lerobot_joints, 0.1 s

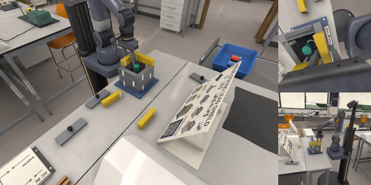R joints 10 0 119 0 61 80, 302 -44 155, -1 0 -100, -100 -1 1, 40. Torso joints 560. Base. Camera 820 -595 644, -44 54 -72, 79 61 -3
{"j1.pos": 10.0, "j2.pos": -0.1, "j3.pos": 119.3, "j4.pos": -0.3, "j5.pos": 61.2, "j6.pos": 79.6, "grip.pos": 36, "t1.pos": 559.6, "forward.pos": 0.0, "left.pos": 0.0, "turn_left.pos": 0.0}

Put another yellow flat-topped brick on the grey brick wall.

{"j1.pos": 9.9, "j2.pos": -0.8, "j3.pos": 118.9, "j4.pos": -0.3, "j5.pos": 62.3, "j6.pos": 79.7, "grip.pos": 36, "t1.pos": 559.4, "forward.pos": 0.1, "left.pos": 0.0, "turn_left.pos": 0.0}
